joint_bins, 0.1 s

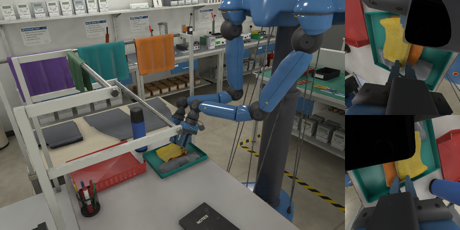R joints 22 -13 104 26 -71 -114, 440 -260 55, 47 26 -84, 88 -10 46, 18. L joints -56 18 74 -25 -80 -37, 441 -157 80, 46 7 -88, -88 10 -46, 19. Torso joints 732. Base. Camera 1033 823 834, -43 -78 -45, -86 50 -5

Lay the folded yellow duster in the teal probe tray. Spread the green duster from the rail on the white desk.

128 128 131 126 123 130 56 128 128 131 131 124 127 52 128 128 128 128
